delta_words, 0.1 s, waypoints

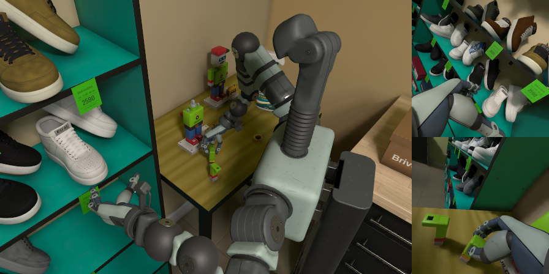R 33 907 941, -1 93 -37, -100 0 1, 19, tips 13 23 104, 20 54 105, 6 55 105, -8 34 51. L -191 550 465, -16 12 98, 94 -30 19, 81, tips 13 10 103, 18 -89 104, 3 -89 105, -11 -90 102. Base. Camera 986, 1 66 75, 100 -1 0

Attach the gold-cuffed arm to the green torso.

R right 0 cw 1 close 15t502514496i499493498m499494498r500500498 L right 0 tipaway 0 B500500500
